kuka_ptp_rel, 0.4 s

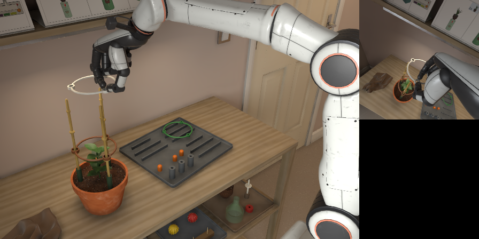R joints -13 5 83 -14 61 1, 666 182 444, 1 23 -97, 100 -2 0, 4, tips 24 47 155, 26 80 158, 9 64 89, -15 61 79, -32 59 72. Torso joints 526. Camera -91 653 887, 61 -60 -52, -70 -71 1

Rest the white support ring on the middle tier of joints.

PTP_REL {A1 -1.84, A2 1.29, A3 1.09, A4 -0.55, A5 -2.94, A6 3.17}
GRIP(0.0)
